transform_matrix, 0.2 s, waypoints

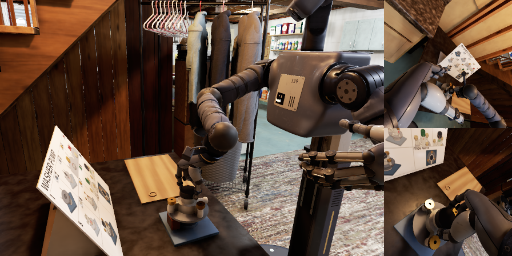R 502 100 891, 0 0 -100, 43 -90 0, 32, tips 16 14 124, 15 78 126, 6 45 63, -10 43 56, -22 42 51. L 352 408 1144, 22 -97 -11, -88 -25 41, 96, tips 15 12 123, 21 -106 124, 4 -106 125, -13 -107 122, -28 -104 102. Base. Camera 696 717 1281, -29 -91 -29, -95 30 3
right matrix: 0.903 0.431 0.000 0.502 0.430 -0.903 -0.003 0.100 -0.002 0.002 -1.000 0.891; gripper: 0.032; thumb: 0.016 0.014 0.124; index: 0.015 0.078 0.126; middle: 0.006 0.045 0.063; ring: -0.010 0.043 0.056; little: -0.022 0.042 0.051
left matrix: 0.429 -0.875 0.223 0.352 -0.007 -0.250 -0.968 0.408 0.903 0.414 -0.113 1.144; gripper: 0.096; thumb: 0.015 0.012 0.123; index: 0.021 -0.106 0.124; middle: 0.004 -0.106 0.125; ring: -0.013 -0.107 0.122; little: -0.028 -0.104 0.102
base: 0.000 0.000 0.000

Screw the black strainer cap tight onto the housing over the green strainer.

right matrix: 0.841 0.542 0.000 0.502 0.542 -0.841 -0.003 0.100 -0.002 0.003 -1.000 0.890; gripper: 0.036; thumb: 0.016 0.011 0.124; index: 0.015 0.082 0.126
left matrix: 0.428 -0.876 0.223 0.353 -0.007 -0.250 -0.968 0.408 0.904 0.413 -0.113 1.144
